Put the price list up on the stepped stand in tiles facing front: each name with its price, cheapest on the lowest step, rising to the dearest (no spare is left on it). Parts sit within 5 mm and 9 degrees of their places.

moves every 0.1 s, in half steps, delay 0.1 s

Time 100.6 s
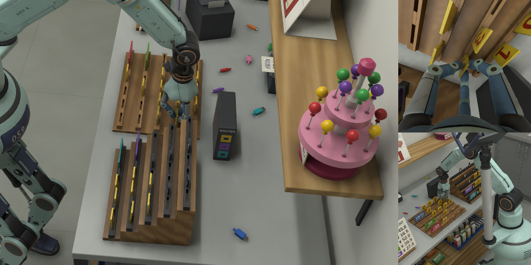C547 R520811553500600500600500495009t500488647i511507647m489507647e457690548

Rt500500499i497498500m505497500
Ri500499499m505497499
R500498500t500500499m506496499
R500494500t500508497i493495496m506496496
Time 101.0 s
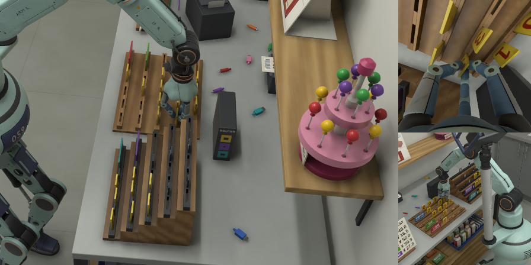C547 R520811553500600500600500495006t500487647i509506647m493505647e457689548

R500478500t500519491i479488487m518489487
R499460498t500527483i470482475m527483475
R496438487t500528480i470481472m529481471
R488422472i470481472
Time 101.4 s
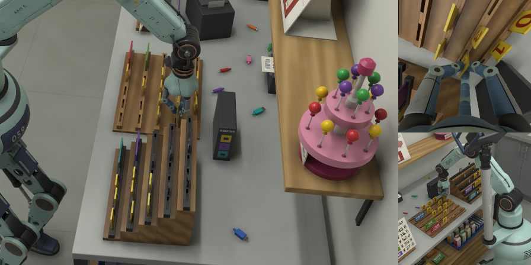C547 R520803552500600500600500495000t500491646i505505645m495505646e453685548

R473422451500498500500t500527481m530481471
R459432437t500526482
R446446428
R439460426501498502500
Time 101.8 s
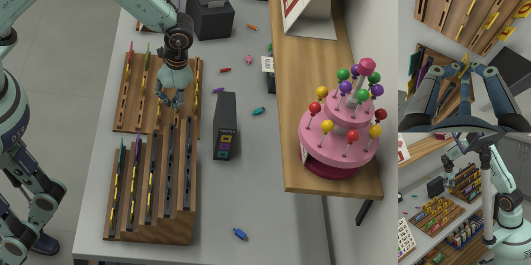C547 R512788539501600501600499496000t500491646i505505645m495505646e440675542

R440468424
R445470416
R465472408
R486472402499498502500
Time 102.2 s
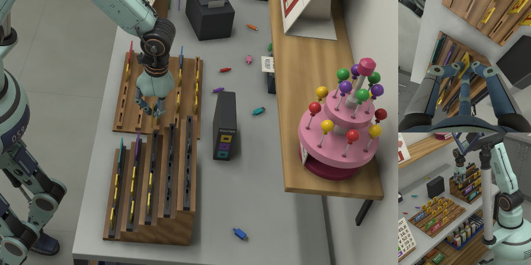C547 R501781521500600501600500497000t500491646i505505645m495505646e431669537

R507474400
R519476399
R523486400
R521498400498498501500
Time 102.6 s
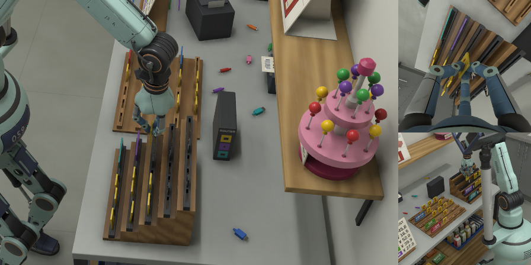C547 R503776500499600501600501498000t500491646i505505645m495505646e434673529

R510528420
R500550444
R498550471
R500534492
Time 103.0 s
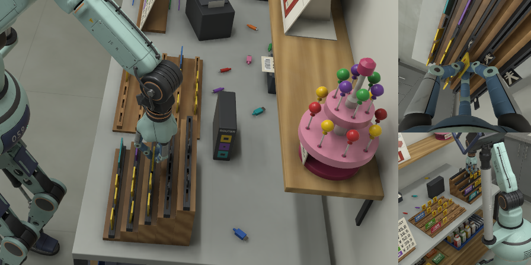C547 R504784487499600501600501499000t500491646i505505645m495505646e439678522

R498520501
R501510502
R501506502
hold
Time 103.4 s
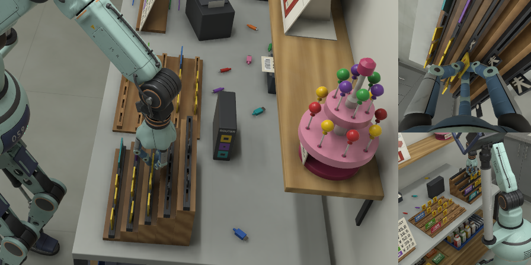C547 R504787487499600501600501499000t500491646i505505645m495505646e440679522

hold
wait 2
R500504500499500498500
R498510501
R498514501
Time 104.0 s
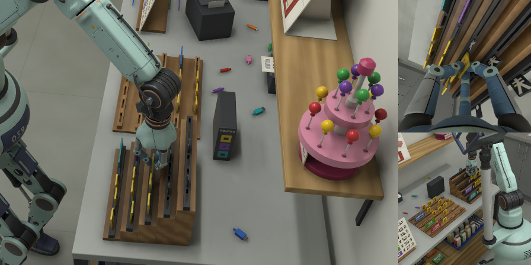C547 R504788487500600500600500499000t500491646i505505645m495505646e440679522

R500514500
R500516500
R500518500
R500516500
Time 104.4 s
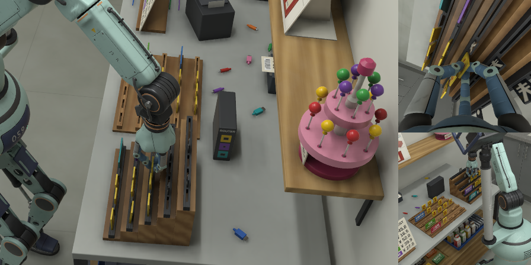C547 R504791487500600500600500499000t500491646i505505645m495505646e441680521

R500510500
R500506500
hold
hold
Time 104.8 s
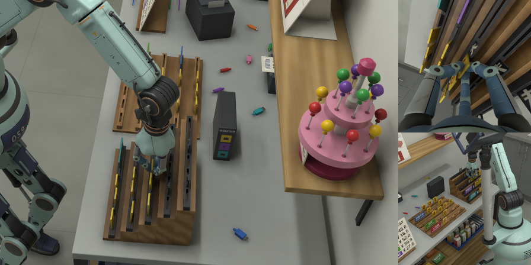C547 R504793487500600500600500499000t500491646i505505645m495505646e442681521

Rt500520487i477485481m524485480
R500498500t500507497i491494495m509494495
Rt500499500i501500500m499500500
Rt500497500i503502500m497502500
R500498500t500496499i504502499m496502499
